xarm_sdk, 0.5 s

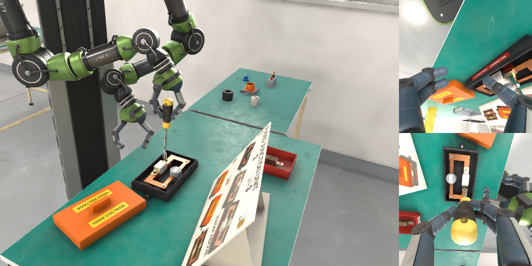R 302 190 228, -2 -1 -100, -69 -72 3, 22, tips 0 -22 145, 12 15 145, -12 19 145. L 226 95 80, 37 -17 -91, 42 91 0, 59, tips 0 39 137, 12 -38 138, -12 -37 138. Base. Camera 1154 -188 685, -75 44 -49, 48 87 6
right.set_servo_cartesian([302.1, 190.1, 227.5, 178.4, 0.4, -43.9])
right.set_gripper_position(147)
right.move_thumb(0.0, -21.9, 145.3)
right.move_index(11.5, 14.9, 145.2)
right.move_middle(-11.5, 19.0, 144.9)
left.set_servo_cartesian([225.5, 95.0, 79.6, -179.9, 24.0, 155.4])
left.set_gripper_position(400)
left.move_thumb(0.0, 39.0, 137.0)
left.move_index(11.5, -37.6, 138.1)
left.move_middle(-11.5, -37.2, 138.0)
base.move(0.0, 0.0, 0.0)

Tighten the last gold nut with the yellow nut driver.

right.set_servo_cartesian([297.6, 188.9, 222.6, 178.8, 0.6, -104.8])
right.set_gripper_position(44)
right.move_thumb(0.0, 4.2, 134.4)
right.move_index(11.5, -6.2, 136.0)
right.move_middle(-11.5, -4.1, 134.9)
left.set_servo_cartesian([225.1, 94.7, 79.7, -179.8, 24.0, 155.4])
left.set_gripper_position(399)
left.move_thumb(0.0, 39.0, 137.1)
left.move_index(11.5, -37.7, 137.7)
left.move_middle(-11.5, -37.8, 137.9)
base.move(0.0, 0.2, 0.0)
